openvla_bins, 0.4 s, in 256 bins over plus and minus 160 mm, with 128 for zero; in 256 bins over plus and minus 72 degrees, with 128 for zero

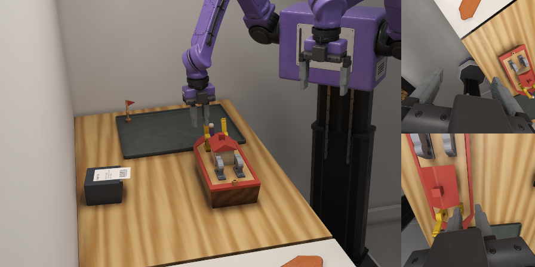R -1 -37 1839, 5 91 41, -96 16 -23, 27. L 310 -118 1447, 4 91 41, -84 -19 51, 94. Base. Camera 1739, -4 -91 -41

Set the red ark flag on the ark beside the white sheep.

76 100 201 130 159 141 72 128 128 128 128 128 128 255 128 128 128
